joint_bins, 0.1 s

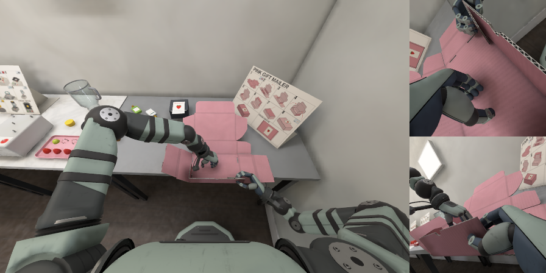R joints 47 62 53 104 -63 -25 -45, 346 -149 847, 3 100 -7, 98 -2 20, 4, tips 13 35 101, 17 50 103, 3 55 103, -11 55 102. L joints 102 10 54 96 32 -5 -83, 432 -16 821, -4 24 -97, -16 96 24, 35, tips 12 -16 104, 18 -64 106, 3 -63 105, -10 -64 103. Torso joints 727. Base. Head 0 52. Camera 125 -1 1453, 62 0 -79, 0 -100 0

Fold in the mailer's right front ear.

128 127 128 128 127 128 127 0 128 128 130 128 127 127 128 127 128 128 126 128 128 128 128 128 128 128 128 137 128 128 128 128 128 128 128 128 128 128 128 128 128 128 128 128 128 128
